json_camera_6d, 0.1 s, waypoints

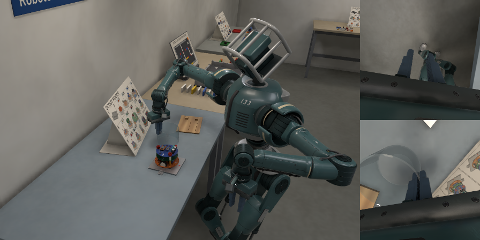R -112 63 1738, -3 88 48, -83 24 -51, 2. L 195 296 1142, -3 88 48, -69 -37 63, 27. Base. Camera 1819, 4 -88 -48
{"right": {"position": [-0.112, 0.063, 1.738], "rotation": [0.563, 0.412, -0.716, -0.825, 0.244, -0.509], "gripper": 0.002}, "left": {"position": [0.195, 0.296, 1.142], "rotation": [-0.727, 0.305, -0.615, -0.686, -0.366, 0.629], "gripper": 0.027}, "base": [0.000, 0.000, 0.000]}

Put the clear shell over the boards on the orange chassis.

{"right": {"position": [-0.109, 0.031, 1.701], "rotation": [0.564, 0.413, -0.715, -0.825, 0.245, -0.510], "gripper": 0.000}, "left": {"position": [0.195, 0.296, 1.141], "rotation": [-0.727, 0.305, -0.615, -0.686, -0.366, 0.629], "gripper": 0.027}, "base": [0.000, 0.000, 0.000]}
